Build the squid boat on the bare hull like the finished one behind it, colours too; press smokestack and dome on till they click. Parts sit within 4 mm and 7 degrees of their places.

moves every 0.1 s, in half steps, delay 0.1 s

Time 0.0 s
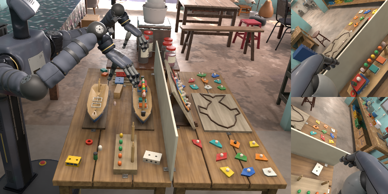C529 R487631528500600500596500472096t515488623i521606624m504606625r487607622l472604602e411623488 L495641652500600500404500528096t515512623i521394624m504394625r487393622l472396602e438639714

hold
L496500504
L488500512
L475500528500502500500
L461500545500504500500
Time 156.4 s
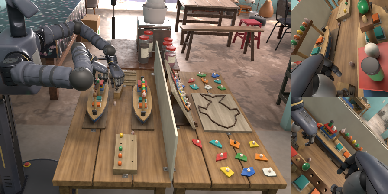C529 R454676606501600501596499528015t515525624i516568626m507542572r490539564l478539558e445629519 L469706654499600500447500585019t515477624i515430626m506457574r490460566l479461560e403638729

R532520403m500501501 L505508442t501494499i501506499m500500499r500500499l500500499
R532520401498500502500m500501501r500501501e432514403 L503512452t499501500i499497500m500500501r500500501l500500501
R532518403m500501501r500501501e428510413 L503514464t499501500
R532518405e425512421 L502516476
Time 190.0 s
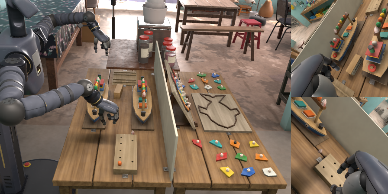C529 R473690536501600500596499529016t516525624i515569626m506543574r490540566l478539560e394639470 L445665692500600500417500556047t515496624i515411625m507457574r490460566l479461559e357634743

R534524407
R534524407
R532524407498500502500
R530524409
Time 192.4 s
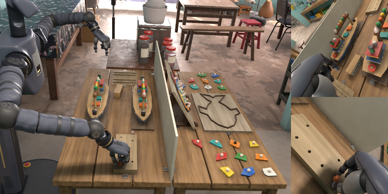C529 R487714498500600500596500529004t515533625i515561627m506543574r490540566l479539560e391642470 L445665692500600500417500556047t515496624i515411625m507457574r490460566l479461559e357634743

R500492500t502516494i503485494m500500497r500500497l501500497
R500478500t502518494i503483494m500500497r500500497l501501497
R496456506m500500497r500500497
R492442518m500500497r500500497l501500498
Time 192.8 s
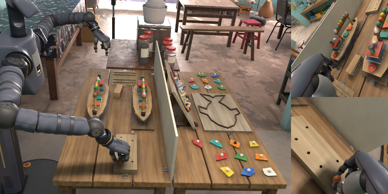C529 R487709499500600500596500529003t515534624i516560626m506544571r490540563l479540556e390641469 L445665692500600500417500556047t515496624i515411625m507457574r490460566l479461559e357634743

R483446550m500500497r500500497l500500498
R471456579502500500500m500500497r500500497l500500498
R466462591
R466466593m500500497r500501497l500501498
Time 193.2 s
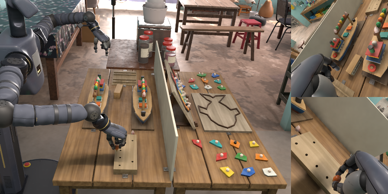C529 R482699511500600500596500528003t515534624i516560626m506544568r490540560l479540554e388640469 L445665692500600500417500556047t515496624i515411625m507457574r490460566l479461559e357634744

R466466593500500500500
R466466593m500500497l500501498
R466466595m500500497r499501498
R466466595
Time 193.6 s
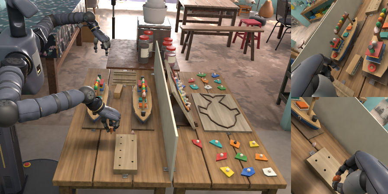C529 R474692532501600500596499528003t515534624i516560626m506544565r490541557l479541552e391639469 L445665692500600500417500556047t515496624i515411625m507457574r490460566l479461559e357634744

R464466593500500498500m500501499r500501499l500501499e548496515
R466466593e556494521
R466466593t502516494r500502499e567494527
R466468593e575492535
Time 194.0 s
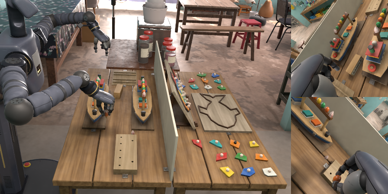C529 R467684552502600500596498528003t515534624i516560626m507545563r490542556l478542551e401639473 L445665692500600500417500556047t515496624i515411625m507457574r490460566l479461559e357634744

R466468593
R466466595502500500500
R464466595
R464466593
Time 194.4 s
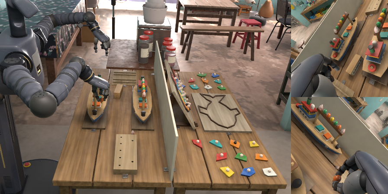C529 R459677573502600501596498528003t515534624i516560626m507545563r490543556l478542551e419637484 L445665692500600500417500556047t515496624i515411625m507457574r490460566l479461559e357634744

R466466593e582468588
R466466593
R468474587
R471486575500498498500
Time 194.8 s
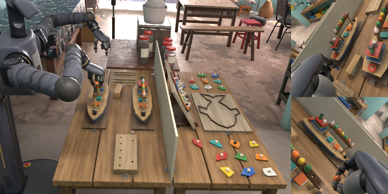C529 R451670593502600501596498528003t515534624i516560626m507545563r490543556l478542551e437631503 L445665693500600500417500556047t515496624i515411625m507457574r490460566l479461559e358635744

R481514546
R492540520
R498542504
R500528500t503516495
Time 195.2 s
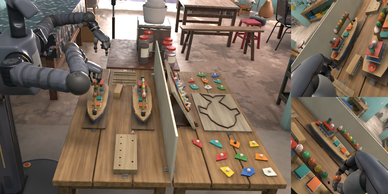C529 R448674602503600500596497529003t515534624i516560626m507545563r490543556l478542551e444631517 L445665693500600500417500556047t515496624i515411625m507457574r490460566l479461559e358634744

R500514500
hold
hold
hold
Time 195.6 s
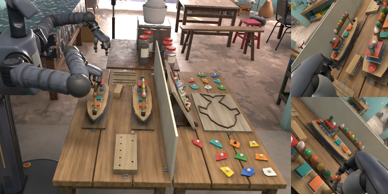C529 R448677602503600501596497529003t516534624i516560626m507545563r490543556l478542551e444634517 L445665693500600500417500556047t515496624i515411625m507457574r490460566l479461559e358634744

R500500498
R500504498
R500506498498502500500
R498508498
R498510500
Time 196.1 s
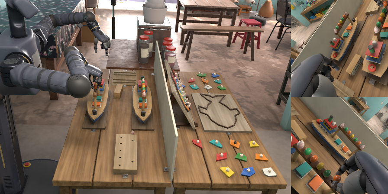C529 R448678602503600500596497528003t516534624i516560626m507545563r490543556l478542551e445634517 L445665692500600500417500556047t515496624i515411625m507457574r490460566l479461559e358634744

R500512500
R500510500
R500510500
R500510500
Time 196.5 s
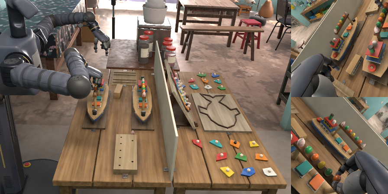C529 R448680602503600500596497528003t516534624i516560626m507545563r490543556l478542551e445636517 L445665692500600500417500556047t515496624i515411625m507457574r490460566l479461559e358634744

R500508500
R500508500
hold
hold
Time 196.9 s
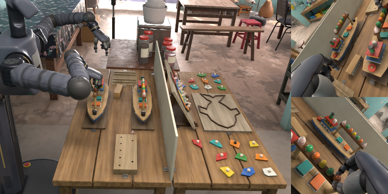C529 R448682602503600500596497528003t516534624i516560626m507545563r490543556l478542551e445637517 L445665692500600500417500556047t515496624i515411625m507457574r490460566l479461559e358634744

Rt502512496i502487495
R500498500t500504499i500496499
Rt500499500i500501500
R500498500t500498500i500502500
R500490500t500497500i500503500
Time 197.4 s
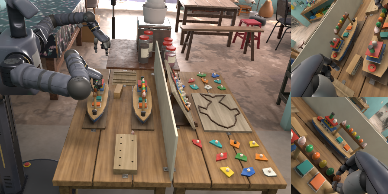C529 R448682602503600500596497528005t516533624i516561626m507545563r490543556l478542551e445637517 L445665692500600500417500556047t515496624i515411625m507457574r490460566l479461559e358634744

R500480498t500501500i500499500e498478500
R508464494t500496500i499504500
R518456486500502500500t500491500i500509500m500499505r500499502l500499501
R543484467500506500500i499509500m500499504r500498506l501498505
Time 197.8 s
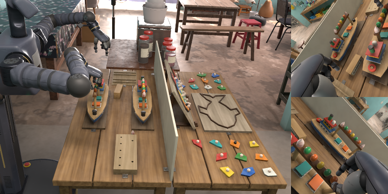C529 R448677602503600500596497528008t516531624i516563626m507545563r490543556l478542551e444633516 L445665693500600500417500556047t515496624i515411625m507457574r490460566l479461559e358634744

R567522451500510502500t499494500m500499507r500498504l500498504
R577542443502512502500m500500506r500499506l501499506
R579546442502512500500m500500506r500499505
R577546443500512500500m500500502l501499504
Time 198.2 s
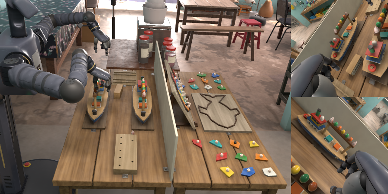C529 R461679592502600500598498522020t515522624i515572626m507543571r490541561l478540556e439636506 L445665692500600500417500556047t515496624i515411625m507457574r490460566l479461559e357634744

R577544445500510500500m500500502r500500502l500500502e473514464
R577546445500510502500r500500501l500500501
R579544444500512502500r500500501
R579546442500512500500
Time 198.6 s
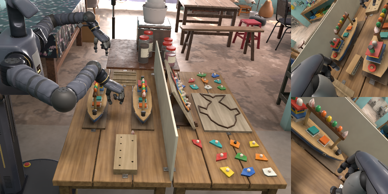C529 R478689580501600500599499514021t515522624i515572626m507543574r490540565l479539560e433640498 L445665693500600500417500556047t515496624i515411625m507457574r490460566l479461559e357634744

R575544445500512500500
R565544453500510500500
R551546463500508498500
R532552477
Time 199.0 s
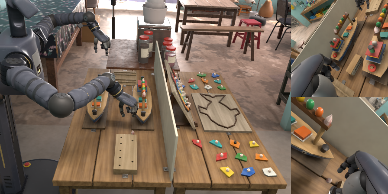C529 R496701567499600500600501504021t515522624i515572626m507543574r490540566l479539560e431646496 L445665692500600500417500556047t515496624i515411625m507457574r490460566l479461559e357634743

R514554490e502516506
R502542498
R498526500
R498514500
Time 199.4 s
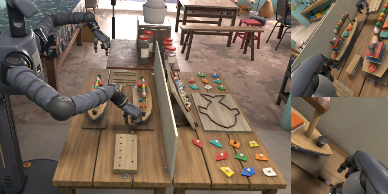C529 R499711565500600500600500503021t515522624i515572626m507543574r490540566l479539560e431649496 L445665692500600500417500556047t515496624i515411625m507457574r490460566l479461559e357634743

hold
hold
hold
R500510502t500502500i500496499
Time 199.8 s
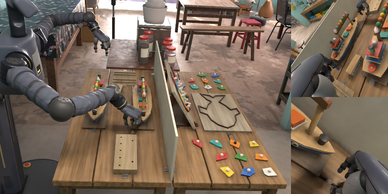C529 R499712565500600500600500503021t515522624i515572626m507543574r490540566l479539560e431650496 L445665692500600500417500556047t515496624i515411625m507457574r490460566l479461559e357634743

R502520502t501508499i501491498m500500499r500500499l500500499
R502532502500502502500t500502500i500497500m499500500r499500500l500499500
R500536502t500506499i500494499m500500499r500500499l500500499
R500532500t499501501i499500501m500500501r500500501l501500500
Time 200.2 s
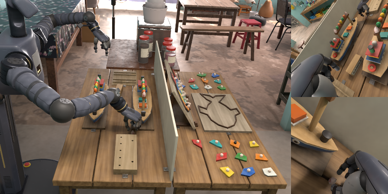C529 R499718566499600500600501502013t515526624i515566625m506543574r490540565l478539559e432653498 L445665692500600500417500556047t515496624i515411625m507457574r490460566l479461559e357634743

R500524498t500503500i500496500
R500512500t500503501i500497501l500500501
Rt500505500i500495500
Rt500505500i501495500
